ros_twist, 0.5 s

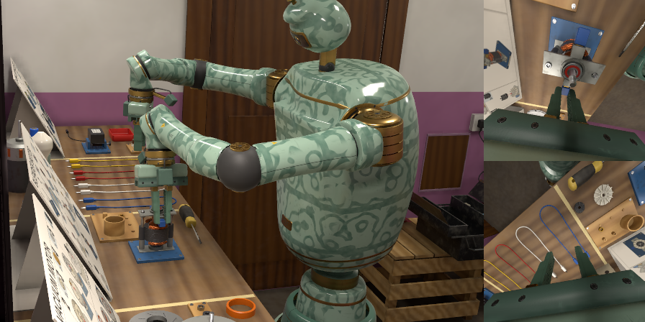R 464 -316 174, 1 0 -100, 39 92 1, 41. L 486 46 106, 0 26 -97, -100 1 0, 13. Base. Camera 829 1399 682, -35 -89 -30, -94 34 7

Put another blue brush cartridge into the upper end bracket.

right_twist: {linear: {x: 0.000, y: 0.000, z: 0.000}, angular: {x: 0.00, y: 0.00, z: 0.00}}
right_gripper: {position: 0.041}
left_twist: {linear: {x: 0.001, y: -0.005, z: 0.002}, angular: {x: 0.00, y: 0.00, z: 0.00}}
left_gripper: {position: 0.007}
cmd_vel: {linear: {x: 0.000, y: 0.000}, angular: {z: 0.000}}
